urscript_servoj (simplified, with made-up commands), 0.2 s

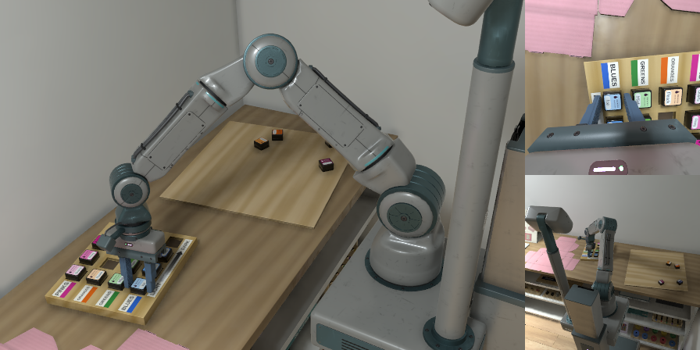R joints -7 42 35 97 -22 46 -54, 511 316 40, -3 14 -99, 97 22 0, 41. Torso joints 505. Base. Camera -219 945 877, 46 -70 -54, -85 -52 -5
servoj([-0.1256, 0.7366, 0.6164, 1.6853, -0.3785, 0.7969, -0.9356])
rq_move(160)
set_torso([0.505])
set_base([0.000, 0.000, 0.0000])

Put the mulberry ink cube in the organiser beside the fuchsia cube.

servoj([-0.1218, 0.7271, 0.6220, 1.6834, -0.3730, 0.8073, -0.9381])
rq_move(146)
set_base([0.000, 0.000, -0.0005])
